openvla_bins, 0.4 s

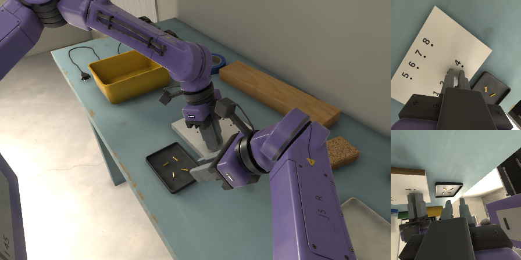R 14 76 551, -60 29 75, -51 59 -63, 20. L 46 29 688, 28 80 53, -50 59 -63, 14. Camera 1332, -4 -75 -66

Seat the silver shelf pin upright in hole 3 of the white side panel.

128 128 128 128 128 128 53 115 99 111 128 128 128 80
